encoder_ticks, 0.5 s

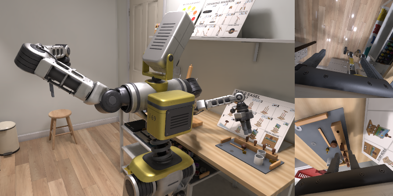R joints 42 34 108 110 -71 -92 34, -92 -577 97, -43 1 -90, -2 -100 0, 27. L joints -21 126 35 106 124 -89 33, 382 315 329, 0 0 -100, 0 -100 0, 110. Torso joints 472. Base. Camera -662 505 612, 80 -52 -29, -54 -84 3
2529,2432,3278,3300,1237,1005,2439,27,1811,3479,2443,3253,3462,1034,2423,110,472,0,0,2048

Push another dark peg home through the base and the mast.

2524,2416,3298,3305,1252,1026,2439,27,1811,3479,2443,3253,3462,1034,2423,110,472,0,0,2048
